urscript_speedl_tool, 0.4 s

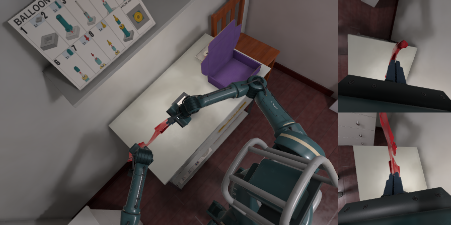R -193 967 416, -63 77 -2, -62 -49 61, 2. L -346 971 261, -41 87 28, -62 -49 61, 2. Base. Camera 1247, -18 88 43, 98 20 0

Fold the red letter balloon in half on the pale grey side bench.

speedl(in_tool([-0.035, -0.186, 0.065, 0.14, -0.01, 0.06]), a=5) # right
rq_move(255) # right
speedl(in_tool([-0.007, -0.189, 0.074, 0.17, 0.00, 0.01]), a=5) # left
rq_move(255) # left
set_base([0.000, 0.000, 0.000])
